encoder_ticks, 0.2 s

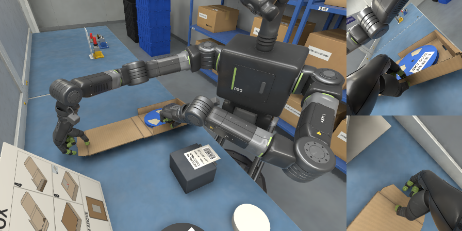R joints 88 40 -58 49 60 -88 25, 645 -414 837, -35 14 -92, 86 -34 -38, 25, tips 15 19 124, 15 75 125, 6 43 75, -10 40 66, -21 39 60. L joints 88 6 -79 94 98 -52 -26, 370 -197 869, -6 -24 -97, 27 93 -24, 0, tips 15 -41 123, 17 -54 125, 6 -45 63, -10 -42 56, -22 -42 51. Torso joints 178. Base. Camera 852 142 1386, -64 -44 -62, -58 81 2
3047,2503,1391,2606,2736,1042,2334,25,15,19,124,15,75,125,6,43,75,-10,40,66,-21,39,60,3048,2121,1148,3120,3168,1451,1754,0,15,-41,123,17,-54,125,6,-45,63,-10,-42,56,-22,-42,51,178,0,0,2048

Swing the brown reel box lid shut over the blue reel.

3070,2456,1383,2498,2740,1025,2283,25,15,19,125,15,74,125,7,44,75,-10,41,66,-21,38,59,3048,2121,1148,3121,3168,1452,1754,0,18,-56,117,19,-39,118,6,-44,63,-10,-42,57,-22,-42,50,178,0,0,2048
